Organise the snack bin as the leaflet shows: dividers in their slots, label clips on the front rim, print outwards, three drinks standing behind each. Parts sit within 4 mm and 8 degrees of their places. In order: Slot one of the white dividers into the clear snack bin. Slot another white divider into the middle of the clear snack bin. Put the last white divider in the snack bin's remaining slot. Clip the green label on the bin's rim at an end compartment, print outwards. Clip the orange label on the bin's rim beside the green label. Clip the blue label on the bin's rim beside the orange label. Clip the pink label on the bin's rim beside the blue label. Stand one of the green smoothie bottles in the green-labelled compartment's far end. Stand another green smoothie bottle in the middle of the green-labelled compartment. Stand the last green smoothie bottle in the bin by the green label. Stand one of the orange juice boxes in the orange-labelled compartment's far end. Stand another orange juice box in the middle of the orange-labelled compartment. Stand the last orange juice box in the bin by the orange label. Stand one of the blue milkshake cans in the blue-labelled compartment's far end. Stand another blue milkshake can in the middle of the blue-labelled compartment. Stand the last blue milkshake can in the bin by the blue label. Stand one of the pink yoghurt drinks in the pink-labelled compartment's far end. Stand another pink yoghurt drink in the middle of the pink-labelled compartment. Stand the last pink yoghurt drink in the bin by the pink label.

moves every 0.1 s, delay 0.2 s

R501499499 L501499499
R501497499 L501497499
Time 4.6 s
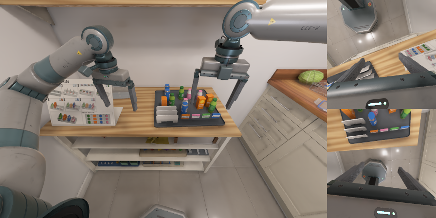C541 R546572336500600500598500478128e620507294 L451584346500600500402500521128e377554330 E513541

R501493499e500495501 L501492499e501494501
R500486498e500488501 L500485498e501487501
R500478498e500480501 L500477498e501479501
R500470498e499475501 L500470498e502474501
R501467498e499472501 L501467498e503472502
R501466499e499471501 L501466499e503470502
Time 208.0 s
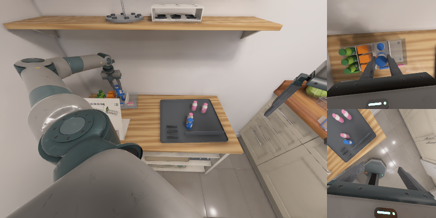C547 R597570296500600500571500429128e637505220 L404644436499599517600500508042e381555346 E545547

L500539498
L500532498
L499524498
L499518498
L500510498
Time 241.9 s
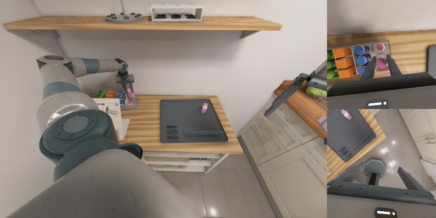C547 R597570296500600500571500429128e637505220 L426652438499598517600500508040e390556355 E545547

L499536498
L500529498
L500522498
L500516498
hold
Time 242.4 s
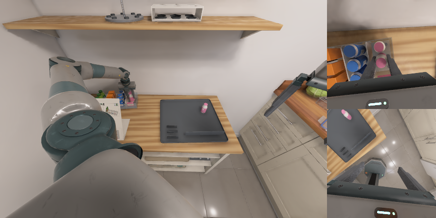C547 R597570296500600500571500429128e637505220 L426668438499598517600500508040e395560359 E545547

hold
hold
hold
L500499498500500500514
L500499498500500500510
hold
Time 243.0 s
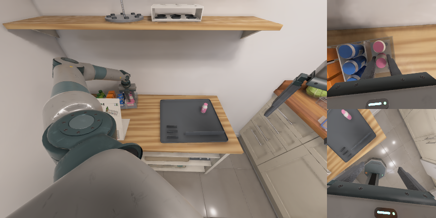C547 R597570296500600500571500429128e637505220 L426671438499598517600500508040e396560360 E545547

hold
L500497499
L500487499
L500475499
L500457499
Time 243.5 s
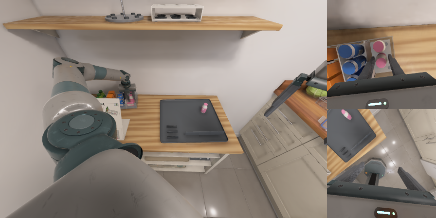C547 R597570296500600500571500429128e637505220 L426670438499598517600500508050e396560359 E545547

L503445498
L516444496
L532452492
L550469490
L562483488
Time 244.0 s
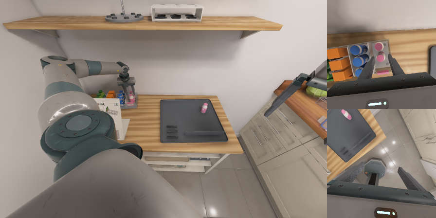C547 R597570296500600500571500429128e637505220 L429654438499598518600500508050e391557356 E545547

L570493487e527501522
L572497485e532500524
L573497485e535500525
L573498485500500499515e538500525
L574498485
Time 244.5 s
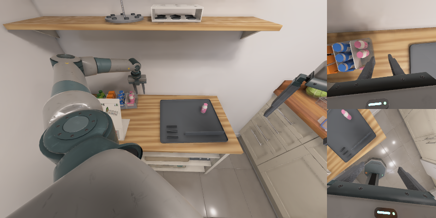C547 R597571296500600500571500429128e637506220 L453649433499598517600500508050e397557361 E545547

L573498485
L574498485500500500500
L574498485
L574498485
L573498485e558501521
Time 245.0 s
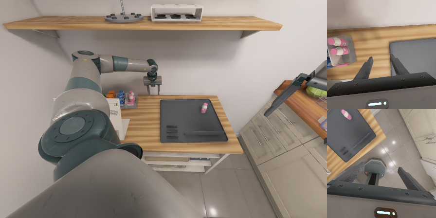C547 R597570296500600500571500429128e637505220 L486648428499598517600500508065e417557372 E545547

L573498485
L573498485
L574498485
L574498485
L574498485
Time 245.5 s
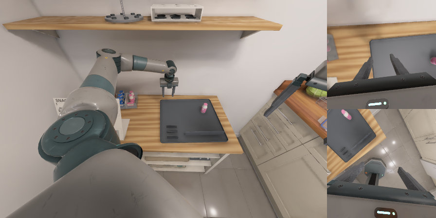C547 R597570296500600500571500429128e636505220 L512648423499599517600500508065e434558378 E545547

L574498485e568503504
L573498484e570503501
L573498484e573504498
L573498484e574505494
L574498485
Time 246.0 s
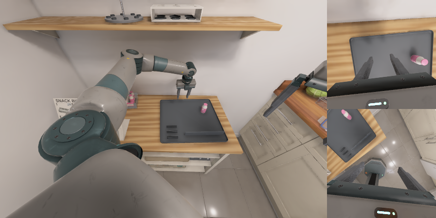C547 R597571296500600500571500429128e636505220 L544648417499599517600500508065e465560381 E545547

L574497485
L573499485
L570502485
L564506487
L547513489
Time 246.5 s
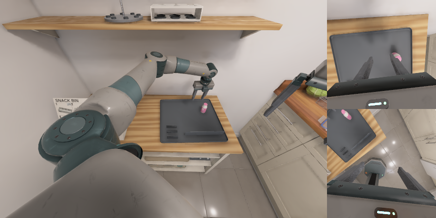C547 R596570296500600500571500429128e636505220 L573648412499599517600500508065e494562376 E545547

L529518493
L512515496
L504509499
hold
hold
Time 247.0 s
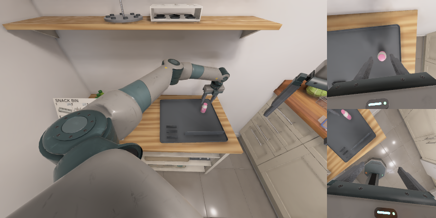C547 R596570296500600500571500429128e635505220 L585653410498599517600500508065e507566370 E545547

L499499499
hold
hold
hold
hold
hold
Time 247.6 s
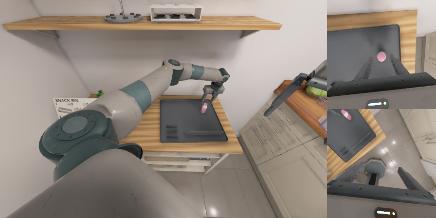C547 R596570296500600500571500429128e636505220 L585654410499599517600500508065e507566370 E545547

hold
L498499499
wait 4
L499510498
L499522498
L498535498
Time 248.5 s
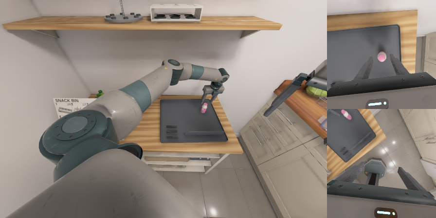C547 R596570296500600500571500429128e636505220 L585654410499599517600500508065e507567370 E545547

L498541499
L499538498
L499530498
L499518499
hold
